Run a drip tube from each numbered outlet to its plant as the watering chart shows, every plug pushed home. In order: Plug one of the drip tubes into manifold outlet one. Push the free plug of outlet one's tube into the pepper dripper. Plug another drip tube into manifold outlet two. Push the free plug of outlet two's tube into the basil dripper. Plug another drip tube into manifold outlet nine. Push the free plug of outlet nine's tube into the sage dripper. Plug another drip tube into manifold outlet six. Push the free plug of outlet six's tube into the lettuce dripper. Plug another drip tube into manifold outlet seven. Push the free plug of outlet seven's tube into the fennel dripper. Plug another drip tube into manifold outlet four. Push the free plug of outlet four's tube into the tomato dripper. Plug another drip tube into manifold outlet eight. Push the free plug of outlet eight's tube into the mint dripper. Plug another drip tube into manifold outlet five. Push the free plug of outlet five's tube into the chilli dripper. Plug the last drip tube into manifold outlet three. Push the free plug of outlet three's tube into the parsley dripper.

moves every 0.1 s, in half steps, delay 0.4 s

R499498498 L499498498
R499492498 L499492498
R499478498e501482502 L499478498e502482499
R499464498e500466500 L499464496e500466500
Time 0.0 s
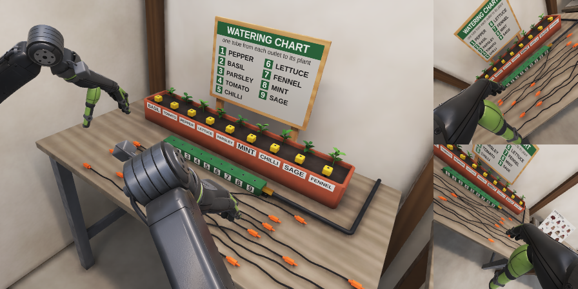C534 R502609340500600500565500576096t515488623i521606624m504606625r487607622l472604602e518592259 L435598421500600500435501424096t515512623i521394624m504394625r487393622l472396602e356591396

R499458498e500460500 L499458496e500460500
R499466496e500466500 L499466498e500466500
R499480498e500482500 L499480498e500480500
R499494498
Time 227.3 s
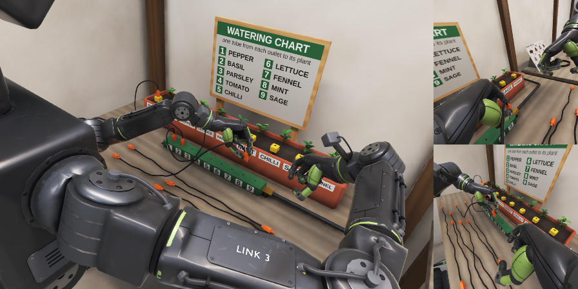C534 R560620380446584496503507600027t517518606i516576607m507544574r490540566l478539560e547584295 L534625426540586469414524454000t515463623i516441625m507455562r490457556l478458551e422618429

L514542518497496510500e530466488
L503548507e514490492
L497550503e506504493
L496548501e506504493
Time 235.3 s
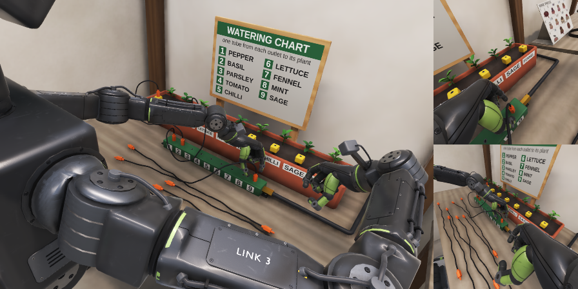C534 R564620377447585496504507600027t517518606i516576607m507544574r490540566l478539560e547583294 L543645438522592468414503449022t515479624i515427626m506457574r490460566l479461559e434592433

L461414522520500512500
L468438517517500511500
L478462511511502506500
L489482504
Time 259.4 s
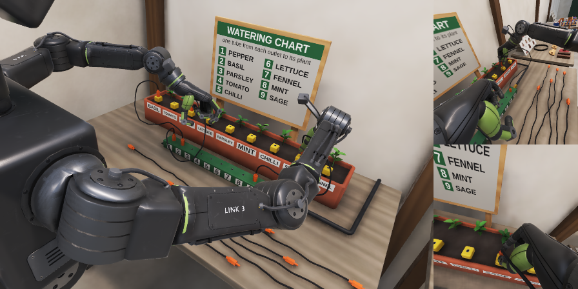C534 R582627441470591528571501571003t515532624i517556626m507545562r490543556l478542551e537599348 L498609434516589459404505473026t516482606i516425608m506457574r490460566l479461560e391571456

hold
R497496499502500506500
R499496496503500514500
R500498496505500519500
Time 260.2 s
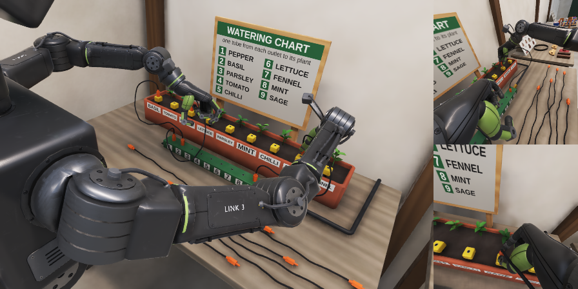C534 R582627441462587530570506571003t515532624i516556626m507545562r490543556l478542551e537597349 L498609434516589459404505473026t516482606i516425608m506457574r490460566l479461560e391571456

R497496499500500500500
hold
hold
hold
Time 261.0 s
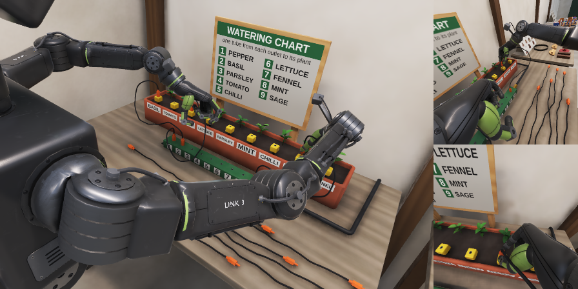C534 R582627441456584532570510571003t515532624i516556626m507545562r490543556l478542551e537595351 L498609434516589459404505473026t516482606i516425608m506457574r490460566l479461559e391571456

hold
hold
R497498497
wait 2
R497498499
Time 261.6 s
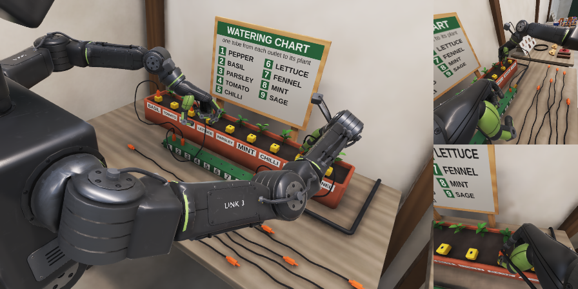C534 R582627441456584532570510571003t515532624i516556626m507545562r490543556l478542551e537595351 L498609434516589458404505473026t516482606i516425608m506457574r490460566l479461559e391571456

R497502499499500503500
R497504499
R497506497
R497510497498500501500
R499510496
R497508499t501512497i502488496
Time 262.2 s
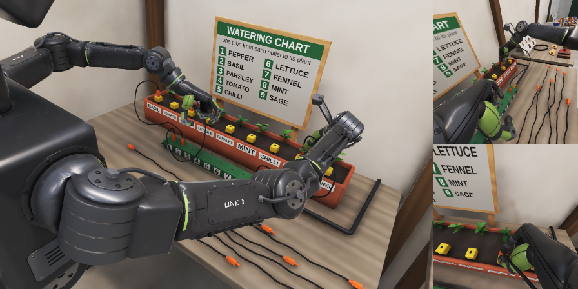C534 R582628441455583531570511571003t515532624i516556626m507545562r490543556l478542551e537595352 L498609434516589459404505473026t516482606i516425608m506457574r490460566l479461560e391571456

R497508499500500500500t501514496i502486495
Rt501516495i503484494
R497506497t501518494i503483493
Rt501520493i503481492
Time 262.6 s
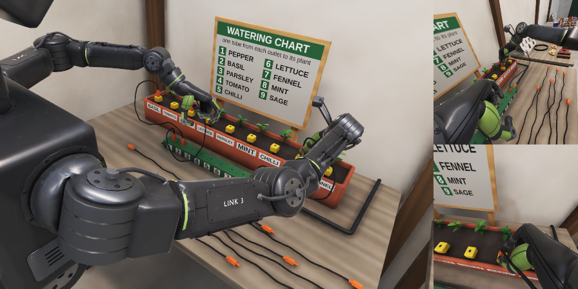C534 R582630441454583531569512571003t515532625i516555626m507545562r490543556l478542551e536594353 L498609434516590459404505473026t516482606i516425608m506457574r490460566l479461559e391571456

Rt501522492i503479491
R497506497t502525490i502476488m500500501
R495506498t505529488i498474486
R496514495i502472485
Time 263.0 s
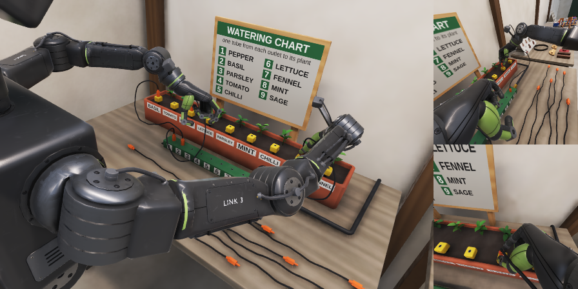C534 R582630441454583531569512571002t516533624i519555626m507545562r490543556l478542551e536594353 L498609434516589458404505473026t516482606i516425608m506457574r490460566l479461559e391571456

R498522494t508530488
R497526493t508531487i505471485
R495528491
R495530493
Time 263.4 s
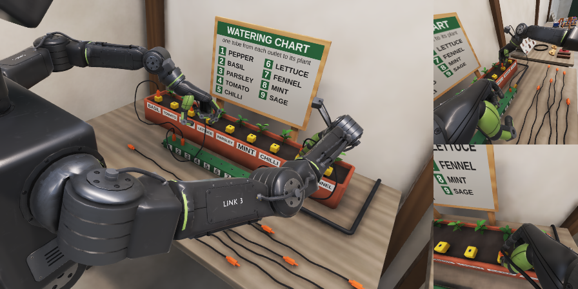C534 R582631441454583532569511571001t510533624i517553625m507545563r490543556l478542551e536595352 L498609434516589458404505473026t516482606i516425608m506457574r490460566l479461560e391571456

R496526495
R496518495
R499504496
R499500496
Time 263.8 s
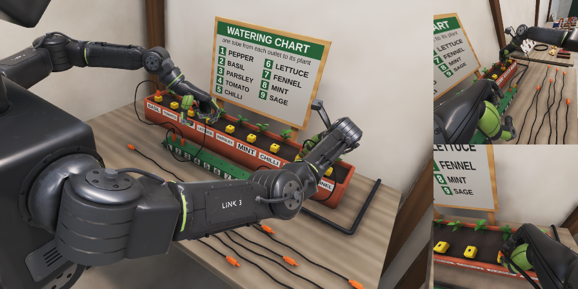C534 R582631441454583533570510571001t510533624i517553626m507545563r490543556l478542551e536596352 L498609434517589459404505473026t516482606i516425608m506457574r490460566l479461559e392571456

R499498496 L497496499502500499500
hold
hold
L499498496
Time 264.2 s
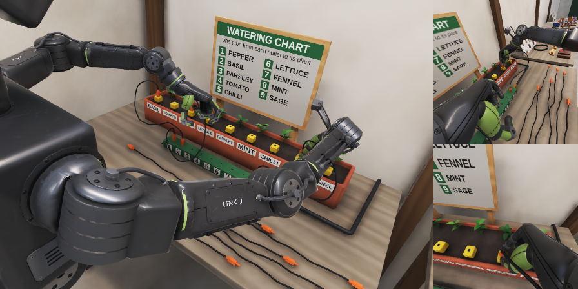C534 R582632441454583531569512571001t510533624i517553626m507545563r490543556l478542551e536595353 L498609434516589458404505473026t516482606i516425608m506457574r490460566l479461559e392571456

hold
R498496494t508528489i505474487
R498494494t508527490i504475488
R499492496t508526491i504476489
Rt507525491i504477489
Rt507525492
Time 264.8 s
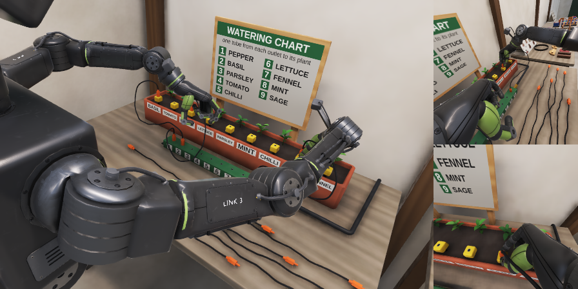C534 R582632441454583531569512571001t510533624i517553626m507545563r490543556l478542551e536595353 L498609434517590459404505473026t516482606i516425608m506457574r490460566l479461559e391571456

Rt507524492i503477490
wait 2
Rt506522493i502479491
Rt507523492i502478490
R495494498t506515495i501487494m500499502r500499502l500499501
R495496498t505500499i498505499m500500506r500498506l501498505
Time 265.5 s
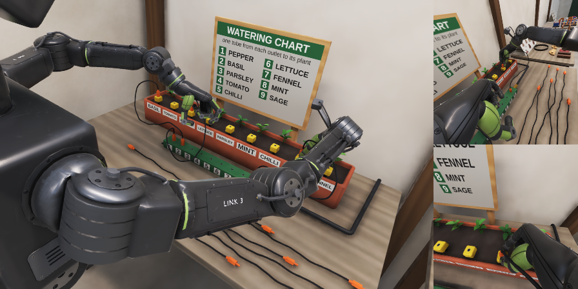C534 R582632441454583531569512571001t510533625i518554626m507545563r490543556l478542551e536595353 L498609434517590459404505473026t516482606i516425608m506457574r490460566l479461559e391571456

Rt505489500i498518500m499499510r500499506l501497506
Rt505487500i497519499r500498508l501498507
R499490496t503487500i498516499m500498504
R503484490t501494500i499506500m500500502l500500502
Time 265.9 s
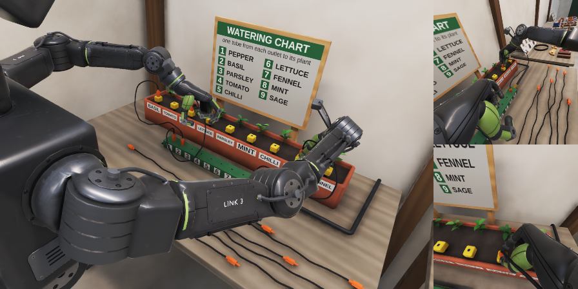C534 R582632441454583531569512571002t510533624i518555626m507544565r490542558l478541552e536595352 L498609434517590459404505473026t516482606i516425608m506457574r490460566l479461559e391571456

R512470480499500498500t500499500i500501500l500500501
R519458471496500495500r500500501
R524446463493500492500
R526436458489500489500
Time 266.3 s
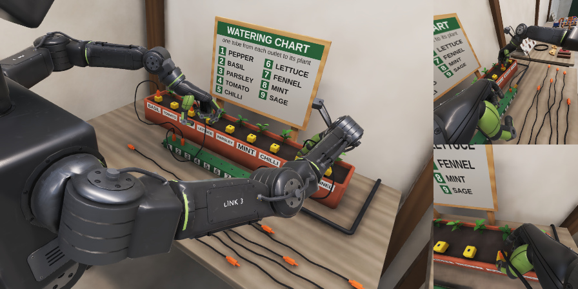C534 R583630440454583531569512571024t516520624i515574625m506543573r490540565l479539559e537595352 L498609434517590459404505473026t516482606i516425608m506457574r490460566l479461559e391571456

R525426458489500487500
R523422459486500486500
R519420460486498486500
R517420461486498486500
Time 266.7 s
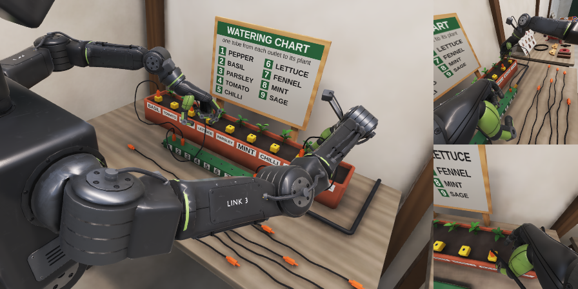C534 R589619433459587527570512570023t515520624i515573625m506544574r490540566l479539559e540589349 L498609434517590459404505473026t516482606i516425608m506457574r490460566l479461560e391571456

R515428466487500488500
R511440474489500489500
R504460483493500492500
R499480492
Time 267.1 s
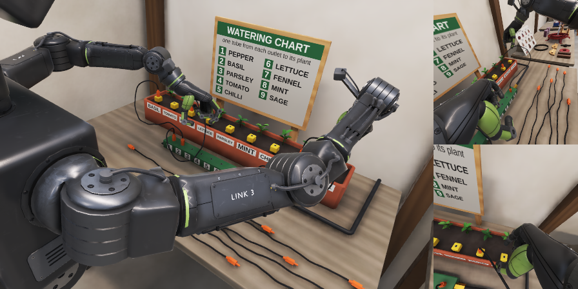C534 R595603424468593518571511570023t515520624i515573625m506544574r490540566l479539559e542579347 L498609434517590459404505473026t516482606i516425608m506457574r490460566l479461560e391571456

R499492496
hold
hold
hold
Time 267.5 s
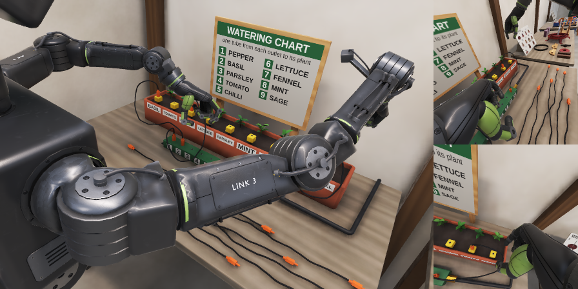C534 R597594420473595512572512569023t515520624i515573625m506544574r490540566l479539559e542572348 L498609434517590459404505473026t516482606i516425608m506457574r490460566l479461560e391571456

hold
hold
hold
hold
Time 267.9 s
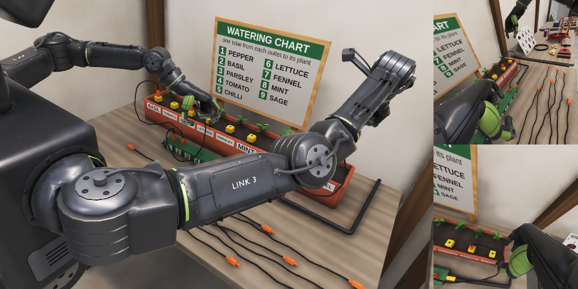C534 R597594420473595512572512569023t515520624i515573625m506544574r490540566l479539559e542572348 L498609434517590459404505473026t516482606i516425608m506457574r490460566l479461559e391571456

hold
hold
R478500498506494498500e510526477 L489504498505492502500t499507507i499490510e500502500
R458502497514486497500 L480512497511484502500t499511513i499487514e487484501
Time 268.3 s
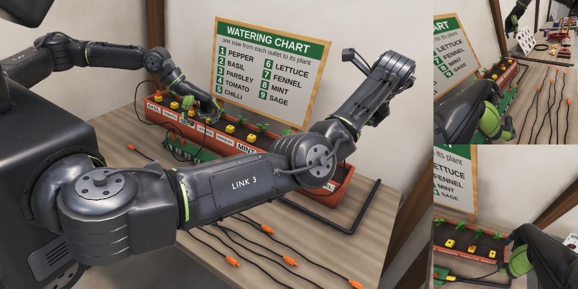C534 R597594420473595512572512569023t515520624i515573625m506544574r490540566l479539559e542572348 L498609434517590459404505473026t516482606i516425608m506457574r490460566l479461560e391571456

R441506491519478495500 L474520493517478504500t499512513i499489512
R430504491524474495500 L469520493521472505500t499507508
R424510493525472497500 L467526493522470507500t498503503
R424508493526472496500 L468526495522470507500t499500501
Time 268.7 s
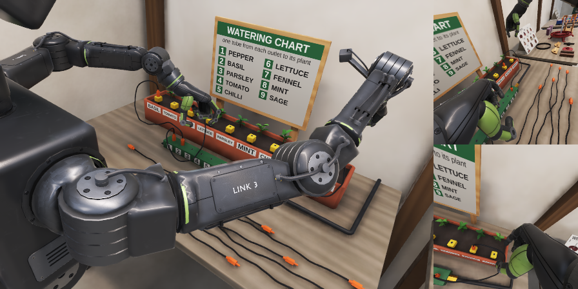C534 R593595420474595515569507572023t515520624i515573625m506544574r490540566l479539559e544578342 L497611434518591464406505467036t516487613i515416617m506457574r490460566l479461560e390570456

R424508493526472494500 L468528495522470507500
R424508493526472494500 L470526495522470507500t501501500
R422506494526470496500 L469526493524468506500t501501500
R424508493526470496500 L469528493523468504500
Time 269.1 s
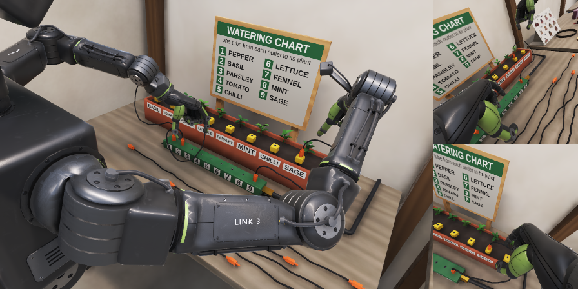C534 R578597419474592527553490585023t515520624i515573625m506544574r490540566l479539559e546593329 L490616433519597483415508449045t514494621i515412622m506457574r490460566l479461560e388566456

R425508495526472496500 L472532494519472505500
R425508495526472496500 L474540495517476506500e541514495
R426508497526472494500 L481556496512484504500t499500500e538526492
R426508497526472494500 L489570498507490502500e528540495
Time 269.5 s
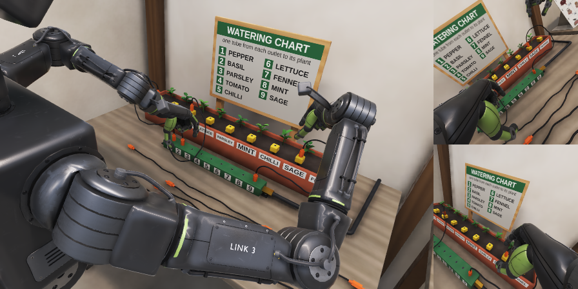C534 R562599418470587539533471590023t515520624i515573625m506544574r490540566l479539559e543605320 L484622433518598504429515432045t515495621i515412622m506457574r490460566l479461560e394567455

R425510495526472496500e486524497 L493578498e517550495
R427506494526472494500e468542495 L498574501e513546495
R427512494526472494500e462554506 L496564500501500502500
R426510497526472496500e464548507 L496544500
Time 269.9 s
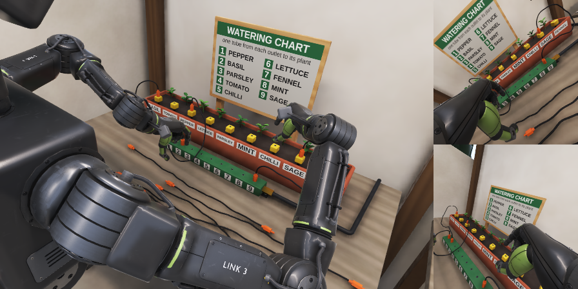C534 R546601418465580548512453587023t515520624i515573625m506544574r490540566l479539559e539615315 L480635433513598514438520424045t515495621i515412622m506457574r490460566l479461560e401573454

R428508496526472494500 L497522499
R434508496522474496500 L497506499
R449504496518480497500
R465502499512488498500
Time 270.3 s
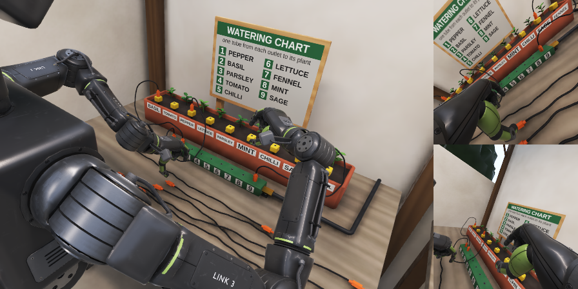C534 R530603417457571555492436576023t515520624i515573625m506544574r490540566l479539559e532625314 L480649433513598515438520424045t514495621i515412622m506457574r490460566l479461560e403581453

R480500499506494498500
hold
hold
hold
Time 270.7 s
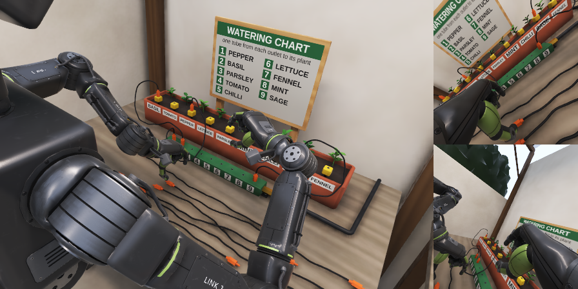C534 R519604417450565558480426565023t515520624i515573625m506544574r490540566l479539559e526630316 L480650433513598515438520424045t514495621i515412622m506457574r490460566l479461560e403582453

hold
R498498501
R498500501
R498500501
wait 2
L498510507500498500500
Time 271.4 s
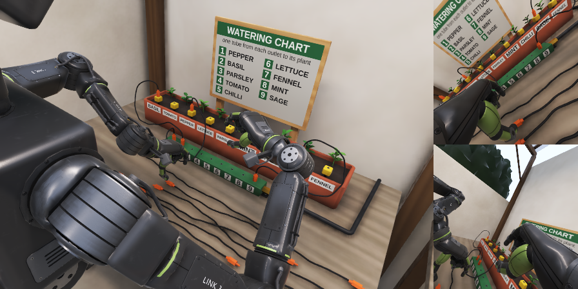C534 R518604417450564558479426564023t515520624i515573625m506544574r490540566l479539559e526631317 L480650433513598515438520424045t514495621i515412622m506457574r490460566l479461560e403582453

L499522513500494500500
L497530514499494498500
L497534510501496497500
L498534505
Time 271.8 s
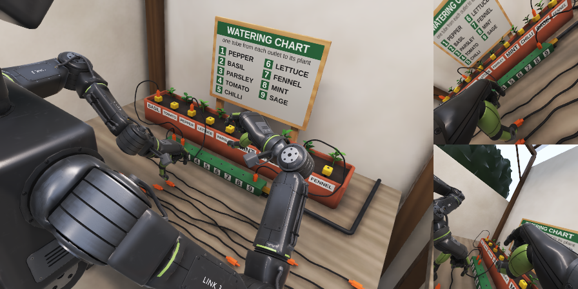C534 R518604417450565558479426564023t515520624i515573625m506544574r490540566l479539559e526631317 L480651433513598515438520424045t514495621i515412622m506457574r490460566l479461560e403583453

L498528501
L500516504504500499500
L503506507507500495500e507502497
L509498512507500495500
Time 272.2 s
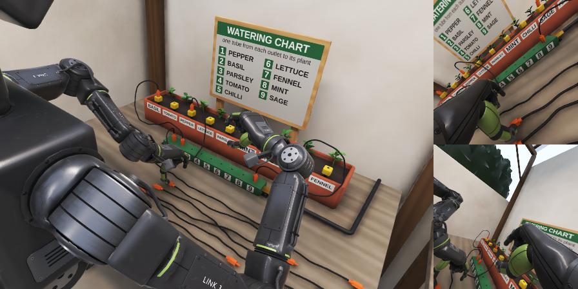C534 R518604417450565558479426564023t515520624i515573625m506544574r490540566l479539559e526631317 L480658436513598516441520422045t514495621i515412622m506457574r490460566l479461560e403588452

L514492518505500496500
L510482515
L504476511
L501476504
